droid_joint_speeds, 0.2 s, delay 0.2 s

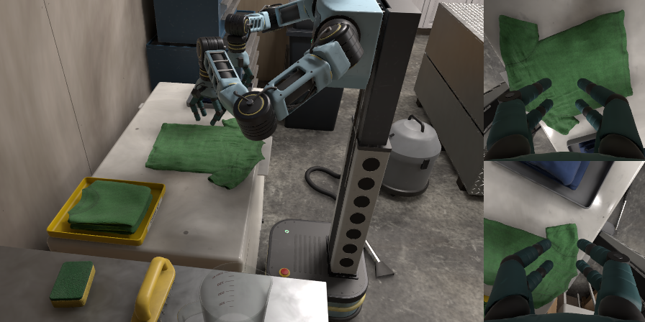R joints 59 37 -69 120 -111 103 51, 377 -95 150, 0 0 -100, -91 -42 0, 36, tips 19 -26 131, 19 26 131, -19 26 131, -19 -26 131. L joints 54 41 -60 114 -117 104 44, 434 149 150, 6 2 -100, 95 -32 5, 36, tips 19 26 131, 19 -26 131, -19 -26 131, -19 26 131. Torso joints 786. Base. Camera 193 1212 764, 10 -80 -59, -99 -13 1

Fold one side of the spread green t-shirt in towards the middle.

[0.07, 0.00, -0.08, -0.03, 0.03, -0.04, -0.66, 0.67, 0.000, 0.000, 0.000, 0.000, 0.000, 0.000, 0.000, 0.000, 0.000, 0.000, 0.000, 0.000, 0.17, -0.28, -0.15, -0.36, -0.11, -0.14, -0.54, 0.68, 0.000, 0.000, 0.000, 0.000, 0.000, 0.000, 0.000, 0.000, 0.000, 0.000, 0.000, 0.000, 0.000, 0.000, 0.000, 0.00]
